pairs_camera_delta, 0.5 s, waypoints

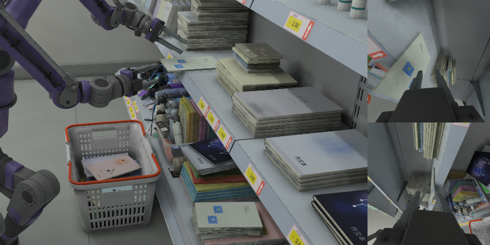R -97 -162 1562, 64 -31 70, -3 91 42, 44. L -7 -282 1745, 85 52 -6, 43 -76 -48, 32. Camera 1040, 3 -90 -43

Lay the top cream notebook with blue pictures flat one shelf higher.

R: position x=+1 y=+0 z=-1 | L: position x=+31 y=+40 z=+1 rotation rx=+1.8 ry=-4.7 rz=+1.8
